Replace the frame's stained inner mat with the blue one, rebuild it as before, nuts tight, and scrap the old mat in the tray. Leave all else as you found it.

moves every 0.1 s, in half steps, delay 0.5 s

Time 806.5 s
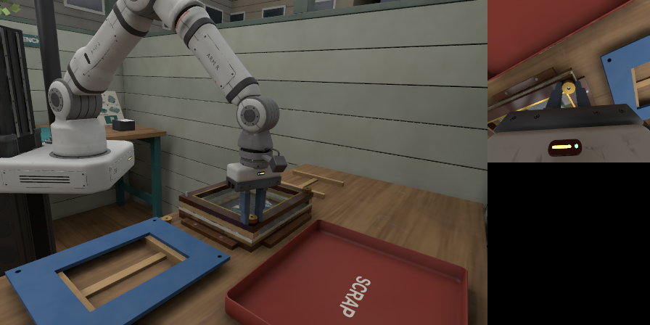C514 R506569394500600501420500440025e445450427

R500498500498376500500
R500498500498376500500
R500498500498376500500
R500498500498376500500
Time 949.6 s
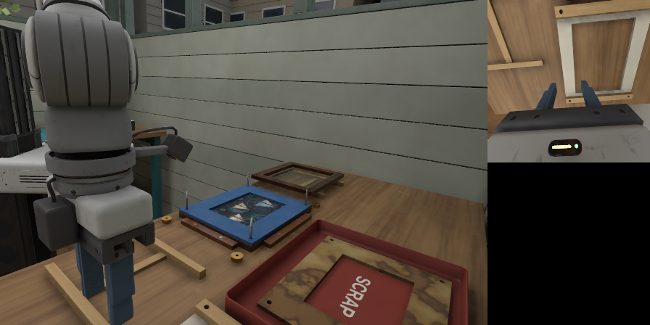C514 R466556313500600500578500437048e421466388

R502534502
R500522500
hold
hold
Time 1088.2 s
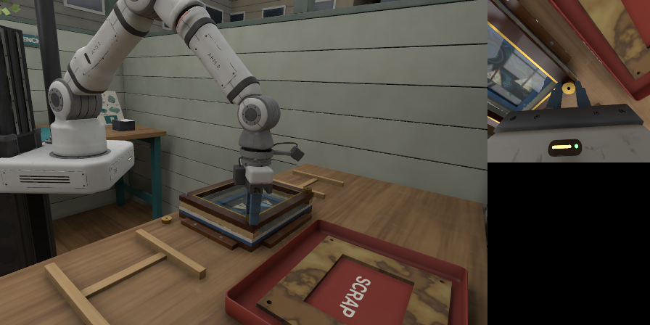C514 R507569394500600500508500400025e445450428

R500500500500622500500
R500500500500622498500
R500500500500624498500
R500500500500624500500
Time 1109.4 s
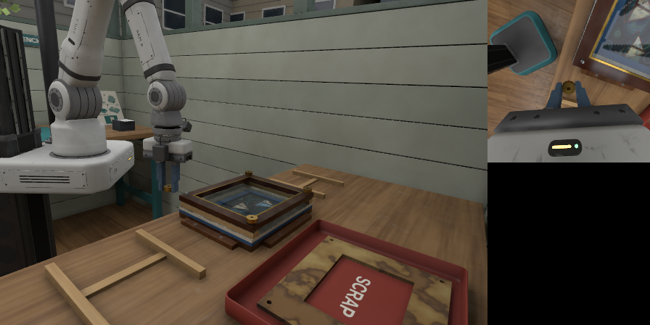C514 R454564421500600500599500483025e416423442

R513500517502442500500
R505500508502468498500
hold
hold
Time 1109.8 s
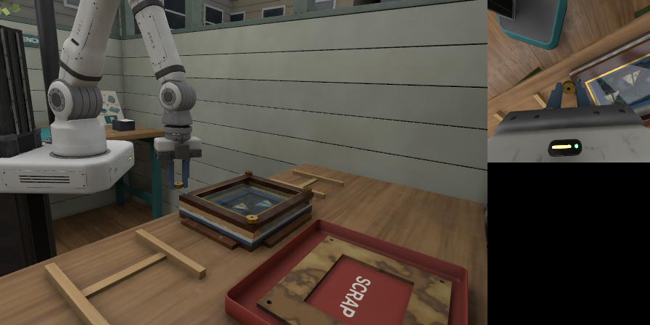C514 R460564428500600499579501562025e419424446

hold
hold
R504500496
R508502495
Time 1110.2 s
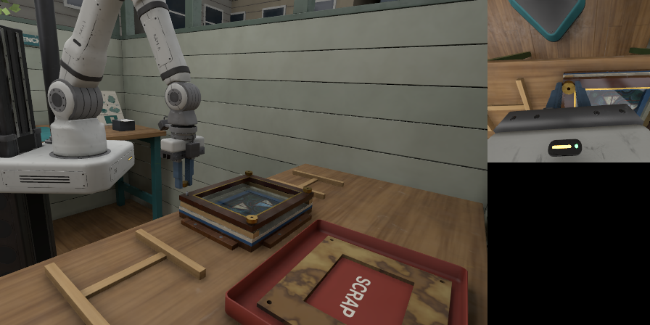C514 R461564431500600500558500581025e420424447

R508506495
R508506495
R509504493
R506504494
R502508498
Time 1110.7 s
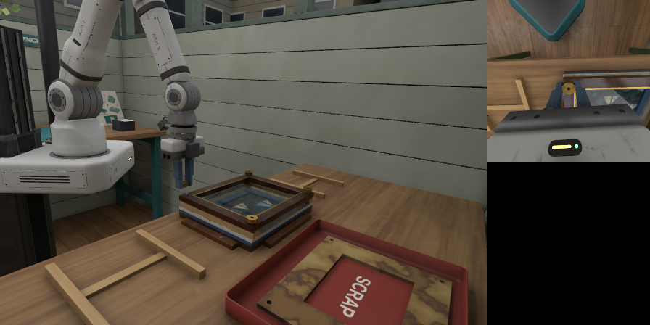C514 R462564430501600500559499581025e420424447

R500510500
R500510500
R500510500
R500512500
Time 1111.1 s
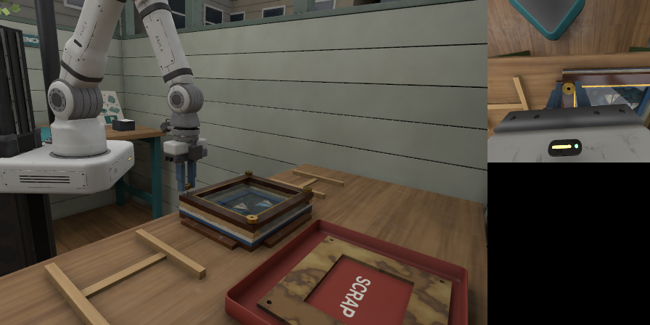C514 R464566429501600500559500581025e421425446

R500508500
R500504500
R500500500
hold
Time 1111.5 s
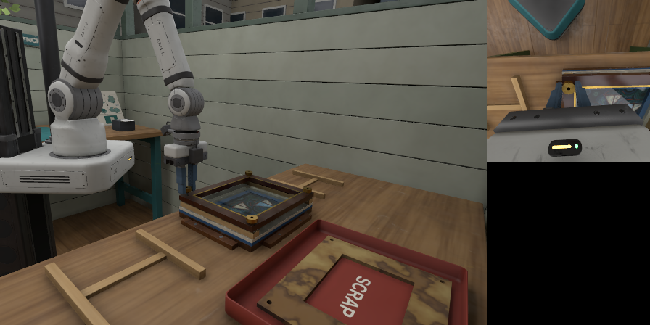C514 R464568429501600500559500581025e423427445

hold
hold
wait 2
R500500500500546500500
R500500500500592500500
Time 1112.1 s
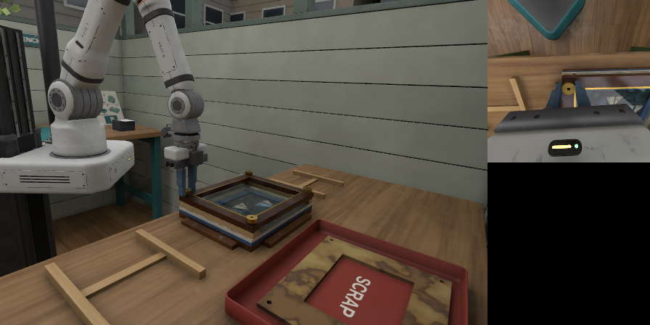C514 R464569429500600500559500581025e425427445

R500500500500612500500
R500500500500614500500
R500500500500614500500
R500500500502614500500
R500500500502614500500
R500500500500614500500
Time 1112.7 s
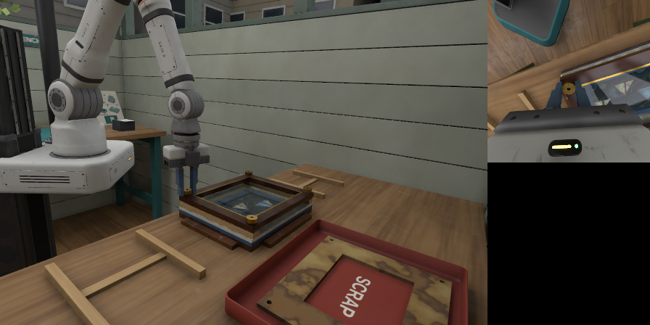C514 R464569429500600500587500550025e425427445

R500500500500614500500
R500500500502614500500
R500500500502614500500
R500500500500614500500
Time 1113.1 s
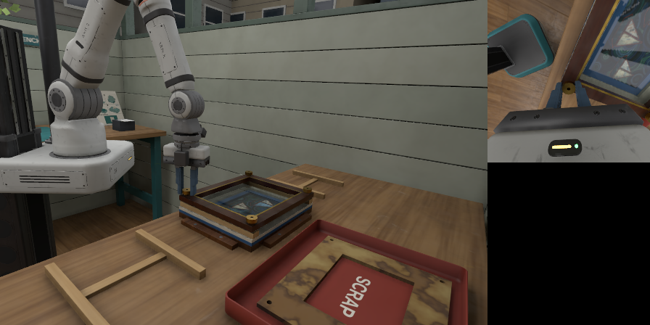C514 R464569429500600500592500460025e425428445

R500500500500614500500
R500500500502614498500
R500500500502614498500
R500500500502614500500
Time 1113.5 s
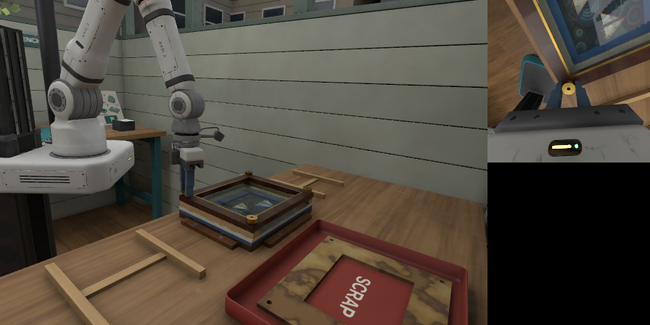C514 R464569429500600500533500406025e425428445

R500500500502614500500
R500500500500616500500
R500500500500616498500
R500500500500614498500
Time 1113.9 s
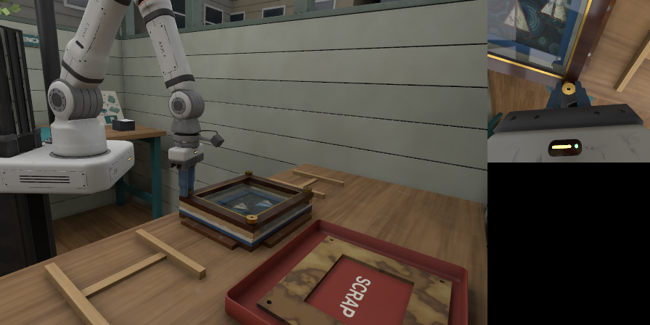C514 R464569429500600500453500412025e425428445

R500500500500614498500
R500500500500614498500
R500500500500614498500
R500500500500614498500
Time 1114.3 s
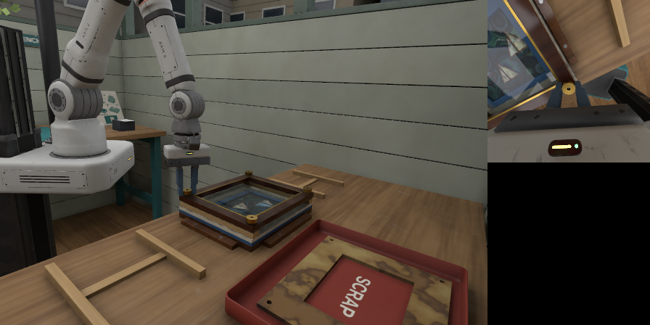C514 R464569429500600500403500475025e425428445

R500500500500614498500
R500500500500614498500
R500500500500614498500
R500500500500606500500
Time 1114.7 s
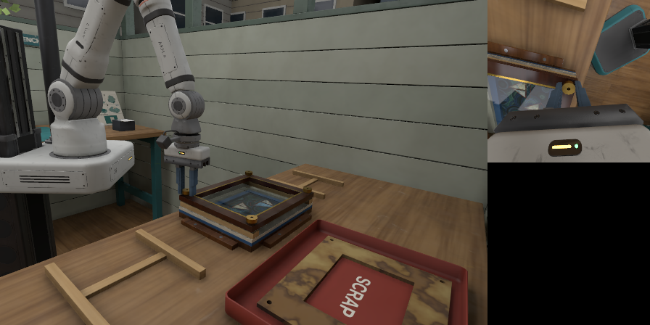C514 R464569429500600500411500545025e425428445

R500500500500568500500
R500500500500526500500
hold
R500500500500500500500
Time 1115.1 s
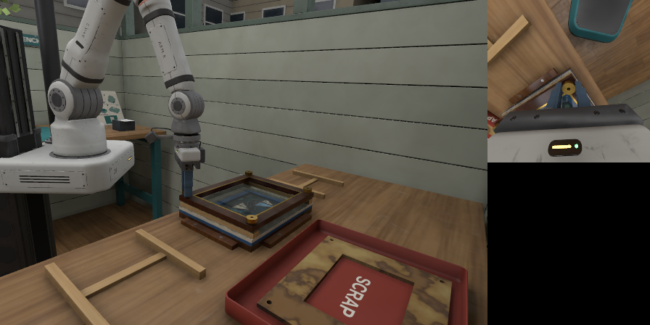C514 R464569429500600500483500599025e425428445

R500500500500492500510
R500500500500452500506
R500500500500406500500
R500500500500382500500
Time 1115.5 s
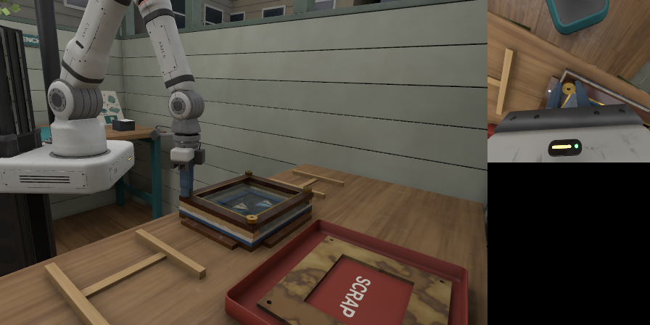C514 R464569429500600500513500599025e425428445

R500500500500376500500
R500500500500376500500
R500498500500376500500
R500498500500376500500
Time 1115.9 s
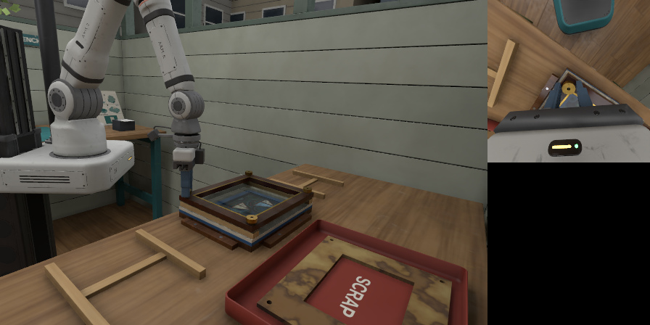C514 R464569429500600500480500598031e425428445

R500498500498376500500
R498500500498376500500
R498500500500378500500
R500500500500378500500
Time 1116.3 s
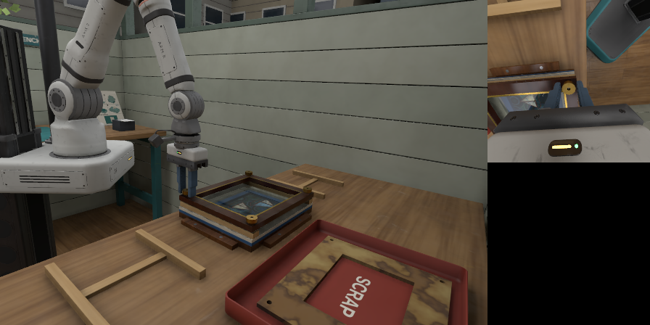C514 R464569429500600500417500555031e425428445

R500500500500376500500
R500498500498376502500
R500498500498376502500
R500498500500376500500
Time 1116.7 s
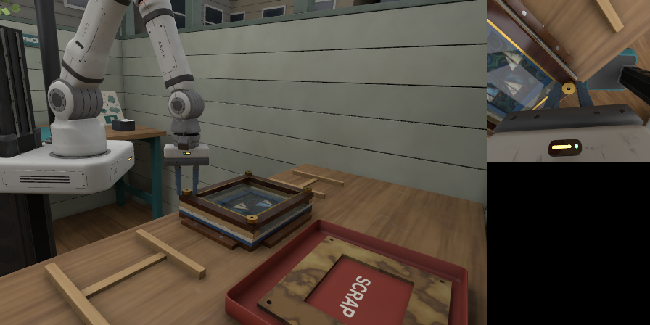C514 R464569429500600500405500469031e425427445

R500500500500376500500
R500500500500376500500
R500500500500376500500
R500500500500378500500
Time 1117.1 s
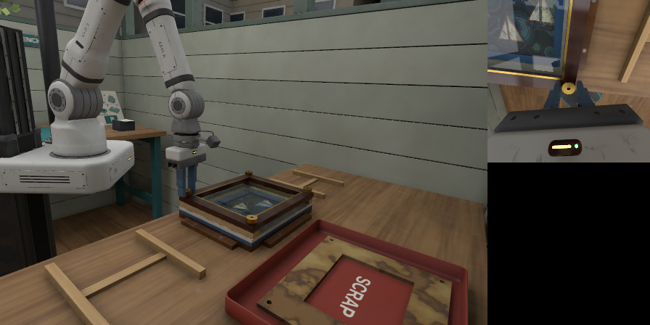C514 R464569429500600500464500407031e425428445

R500498500498378500500
R500498500498376500500
R500498500500376500500
R498500500500376500500
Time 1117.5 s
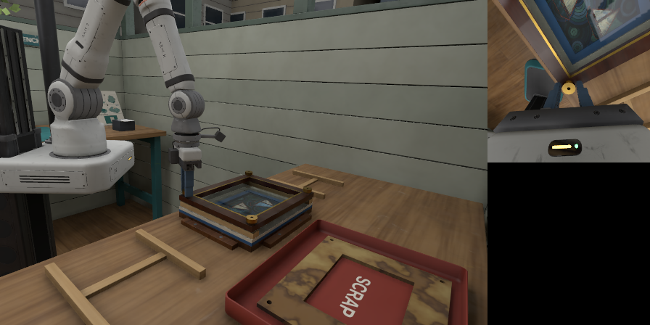C514 R464569429500600500560500420031e425427445

R500500500500392500489
R500500500500476500500
R500500500500568500500
R500500500500614500500
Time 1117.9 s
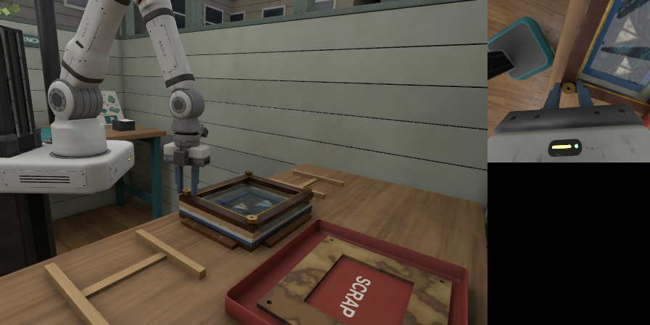C514 R464569429500600500599500486031e424427445

R500500500500622500500
R500500500500624500500
R500500500500624500500
R500500500500624500500
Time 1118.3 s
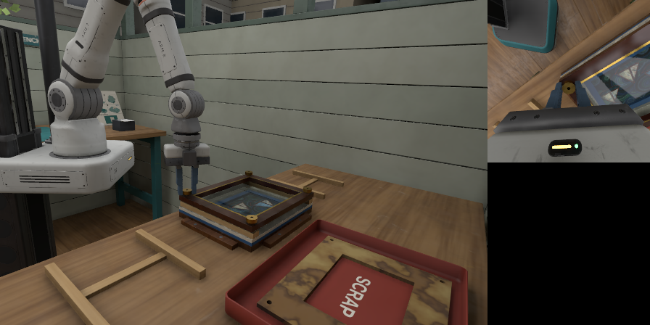C514 R464569429500600500596500528025e424427445

R500500500500624500500
R500500500500624498500
R500500500500624498500
R500500500502624500500
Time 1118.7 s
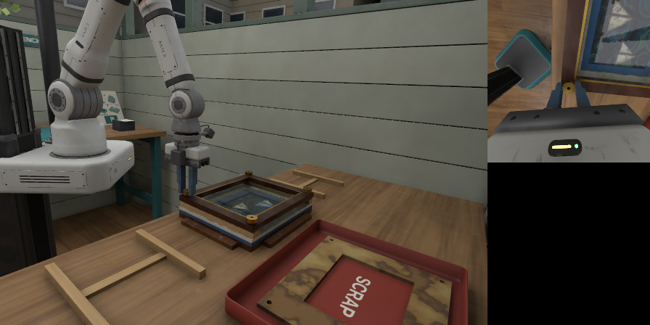C514 R464569429500600500582500443024e425427445

R500500500502624500500
R500500500500624500500
R500500500500624498500
R500500500500624498500
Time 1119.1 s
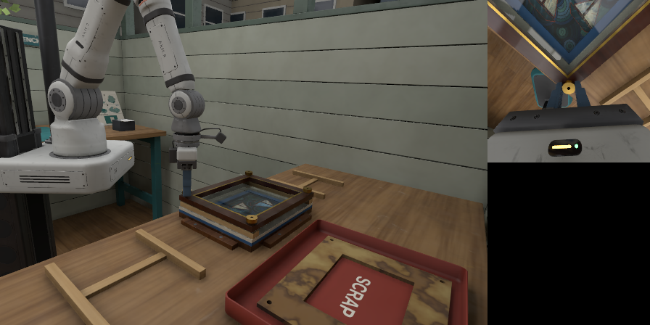C514 R464569429500600500496500400024e425427445

R500500500500624500500
R500500500502622500500
R500500500500622498500
R500500500500624498500
